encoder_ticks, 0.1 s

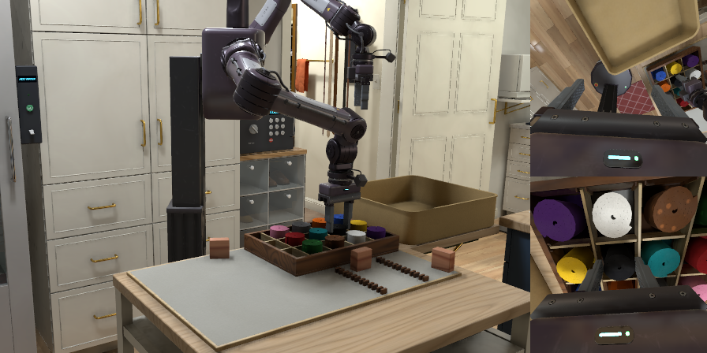R joints 21 78 -45 113 -72 -20 -6, 338 -362 69, -1 0 -100, -84 -55 0, 51. L joints 151 -8 -134 97 -27 55 -158, 441 -55 373, 0 0 -100, 0 -100 0, 110. Torso joints 885. Base. Camera 108 -1868 523, 2 98 -21, 100 -2 1
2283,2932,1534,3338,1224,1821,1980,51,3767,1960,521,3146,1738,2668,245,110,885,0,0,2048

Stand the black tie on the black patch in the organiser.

2283,2932,1534,3338,1224,1821,1980,64,3767,1960,521,3146,1738,2668,245,110,885,0,0,2048
